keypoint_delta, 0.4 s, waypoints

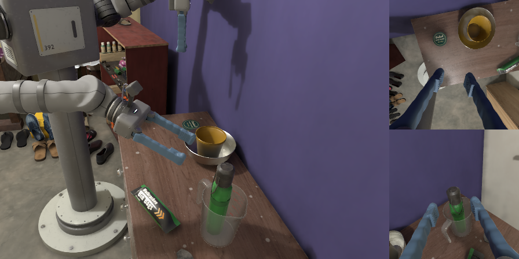R 9 394 504, 91 34 -26, -28 1 -96, 66. L -20 287 950, 4 100 -9, -4 -9 -100, 42. Camera 673, 5 56 83, 100 -9 0

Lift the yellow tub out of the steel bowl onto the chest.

R436430517499503504503500503 L524552471535494493494502487
